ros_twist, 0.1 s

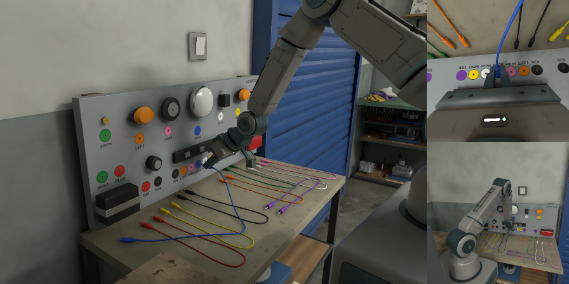R 699 -27 96, 70 10 -71, -14 99 0, 10. Base. Camera 8 620 453, 69 -67 -29, -69 -72 0

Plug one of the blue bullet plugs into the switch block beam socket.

twist: {linear: {x: 0.046, y: -0.001, z: -0.009}, angular: {x: 0.00, y: 0.00, z: 0.00}}
gripper: {position: 0.000}
cmd_vel: {linear: {x: 0.000, y: 0.000}, angular: {z: 0.00}}
